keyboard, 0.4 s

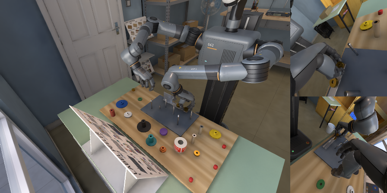R -23 529 735, 0 100 0, 81 0 -59, 45, tips 17 16 124, 26 78 125, 6 78 124, -13 41 66. L 203 616 617, 0 100 1, -100 0 -7, 18, tips 18 -30 123, 25 -64 125, 6 -63 124, -13 -40 60. Base. Camera 662, -4 64 77, 100 6 0

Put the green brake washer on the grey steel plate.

L> a1 e18 thumb -1 20 6 index 1 -12 4 middle 0 -10 4 ring 0 0 2
